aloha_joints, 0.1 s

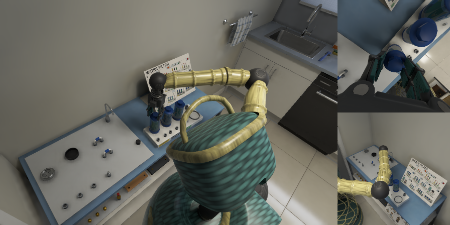R joints 110 47 76 119 102 84 122, 628 -141 188, 0 0 -100, -79 -61 0, 49. Torso joints 553. Camera -1 203 986, 56 -39 -73, -46 -88 11
[1.918, 0.822, 1.323, 2.084, 1.781, 1.466, 2.131, 0.44, 0.553]

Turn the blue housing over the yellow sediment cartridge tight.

[1.917, 0.820, 1.323, 2.085, 1.781, 1.466, 2.124, 0.44, 0.553]
